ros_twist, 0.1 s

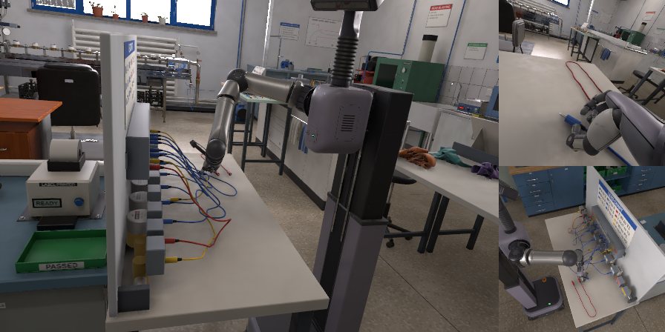R 434 -263 858, 40 -34 -85, -65 -76 0, 11, tips 14 23 90, 14 56 92, 6 37 62, -8 34 56. Base. Camera 648 1034 1352, -28 -90 -32, -96 26 10

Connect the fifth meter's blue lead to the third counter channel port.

twist: {linear: {x: -0.001, y: 0.001, z: -0.026}, angular: {x: 0.00, y: 0.00, z: 0.00}}
gripper: {position: 0.006}
thumb: {thumb_x: 0.000, thumb_y: 0.000, thumb_z: 0.000}
index: {index_x: 0.000, index_y: 0.000, index_z: 0.000}
middle: {middle_x: 0.000, middle_y: 0.000, middle_z: 0.000}
ring: {ring_x: 0.000, ring_y: 0.000, ring_z: 0.000}
cmd_vel: {linear: {x: 0.000, y: 0.000}, angular: {z: 0.00}}
